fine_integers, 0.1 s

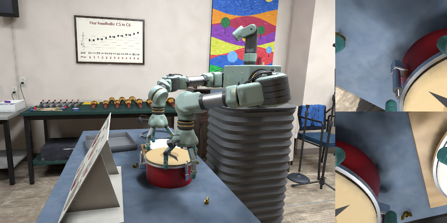R 525 69 106, -1 0 -100, -77 -64 0, 120, tips 0 -68 147, 59 34 147, -59 34 147. L 477 354 105, 0 0 -100, 94 -35 0, 120, tips 0 68 147, 59 -34 146, -59 -34 146. Base. Camera 717 1132 462, -21 -96 -18, -98 21 2
52482,6937,10562,-28446,13316,126,11982,0,-6791,14653,5867,3400,14659,-5896,3389,14696,47663,35445,10543,25754,17949,-55,12004,0,6774,14657,5872,-3401,14639,-5926,-3429,14633,0,0,0

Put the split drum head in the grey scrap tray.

52226,7641,9810,-28443,13299,-32,11998,0,-6782,14671,5930,3416,14676,-5962,3395,14689,47740,34635,9885,25735,17934,-19,11990,0,6806,14702,5846,-3363,14622,-5866,-3487,14701,-2,17,3
